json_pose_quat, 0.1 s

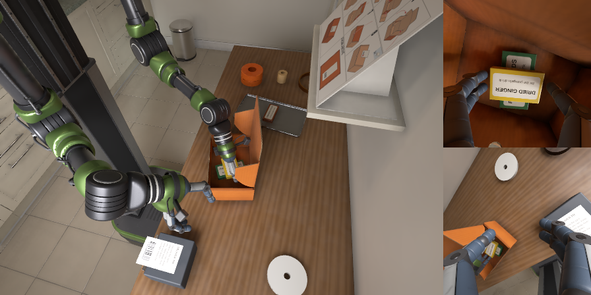R 471 -290 219, 41 10 -90, -52 -79 -32, 73, tips 0 -45 146, 12 44 146, -12 44 146. L 487 -25 37, 12 7 -99, 51 -86 0, 98, tips 0 59 145, 12 -57 147, -12 -57 146. Base. Camera 623 -503 812, -20 57 -80, 96 28 -4
{"right": {"position": [0.471, -0.290, 0.219], "rotation": [0.114, -0.928, 0.302, -0.186], "gripper": 0.073, "thumb": [0.000, -0.045, 0.146], "index": [0.012, 0.044, 0.146], "middle": [-0.012, 0.044, 0.146]}, "left": {"position": [0.487, -0.025, 0.037], "rotation": [0.018, -0.962, -0.263, -0.067], "gripper": 0.098, "thumb": [0.000, 0.059, 0.145], "index": [0.012, -0.057, 0.147], "middle": [-0.012, -0.057, 0.146]}, "base": [0.000, 0.000, 0.000]}

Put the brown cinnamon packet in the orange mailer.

{"right": {"gripper": 0.072, "thumb": [0.000, -0.045, 0.145]}, "left": {"position": [0.484, -0.025, 0.071], "gripper": 0.099, "middle": [-0.012, -0.058, 0.146]}}
